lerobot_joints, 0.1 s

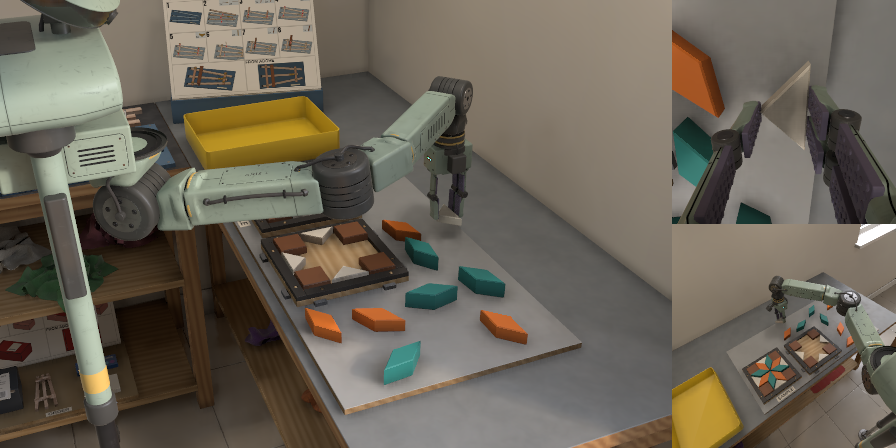R joints 33 97 -86 71 -86 96 -53, 849 33 75, 1 0 -100, 100 2 1, 37. Torso joints 619. Base. Camera 108 -1287 886, 31 81 -49, 93 -36 -1
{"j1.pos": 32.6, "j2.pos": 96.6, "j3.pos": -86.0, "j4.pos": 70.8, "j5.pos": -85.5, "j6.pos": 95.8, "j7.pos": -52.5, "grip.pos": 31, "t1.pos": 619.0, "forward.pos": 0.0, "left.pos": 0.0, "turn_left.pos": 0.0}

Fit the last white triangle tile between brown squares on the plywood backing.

{"j1.pos": 38.4, "j2.pos": 97.4, "j3.pos": -83.8, "j4.pos": 81.6, "j5.pos": -83.7, "j6.pos": 97.3, "j7.pos": -47.2, "grip.pos": 24, "t1.pos": 618.4, "forward.pos": 0.0, "left.pos": 0.0, "turn_left.pos": 0.0}
